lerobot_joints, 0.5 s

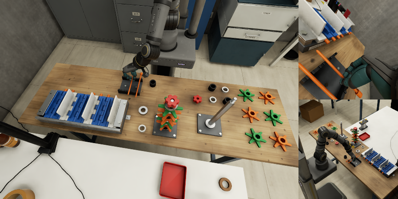R joints -9 11 -20 134 -53 42 123, 356 -156 48, 0 0 -100, 0 -100 0, 0, tips 14 25 105, 17 37 100, 4 38 98. Torso joints 495. Base. Camera 818 16 652, -50 -8 -86, -15 99 0
{"j1.pos": -9.0, "j2.pos": 10.5, "j3.pos": -19.8, "j4.pos": 134.2, "j5.pos": -53.2, "j6.pos": 42.3, "j7.pos": 122.6, "grip.pos": 0, "thumb_x.pos": 13.5, "thumb_y.pos": 24.9, "thumb_z.pos": 105.2, "index_x.pos": 17.1, "index_y.pos": 37.2, "index_z.pos": 99.6, "middle_x.pos": 4.2, "middle_y.pos": 38.0, "middle_z.pos": 97.8, "t1.pos": 494.6, "forward.pos": 0.0, "left.pos": 0.0, "turn_left.pos": 0.0}

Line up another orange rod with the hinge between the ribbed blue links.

{"j1.pos": 5.4, "j2.pos": 16.0, "j3.pos": -27.9, "j4.pos": 126.2, "j5.pos": -54.6, "j6.pos": 27.2, "j7.pos": 107.5, "grip.pos": 0, "thumb_x.pos": 14.8, "thumb_y.pos": 33.7, "thumb_z.pos": 102.2, "index_x.pos": 16.2, "index_y.pos": 29.0, "index_z.pos": 92.4, "middle_x.pos": 4.2, "middle_y.pos": 36.2, "middle_z.pos": 96.8, "t1.pos": 494.6, "forward.pos": 0.0, "left.pos": 0.0, "turn_left.pos": 0.0}
